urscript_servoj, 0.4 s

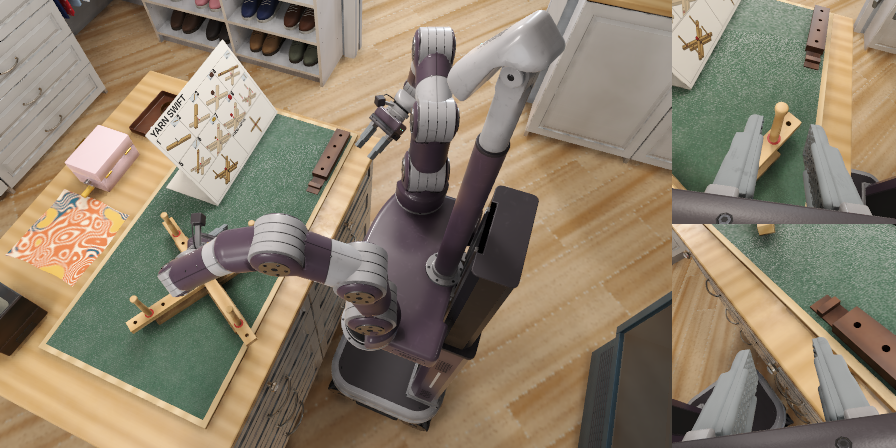R joints 69 5 48 104 -138 -70 -161, 257 -310 151, 40 71 -58, 87 -50 -1, 46. L joints 18 8 37 87 -125 -75 -132, 440 126 248, 7 -81 -58, -100 -8 0, 34. Torso joints 771. Base. Camera -36 528 1214, 22 -46 -86, -92 -39 -3
servoj([1.2048, 0.0909, 0.8390, 1.8225, -2.4059, -1.2196, -2.8167]) # right
rq_move(130) # right
servoj([0.3138, 0.1464, 0.6472, 1.5256, -2.1825, -1.3066, -2.3108]) # left
rq_move(161) # left
set_torso([0.771])
set_base([0.000, 0.000, 0.0000])

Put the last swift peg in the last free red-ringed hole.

halt
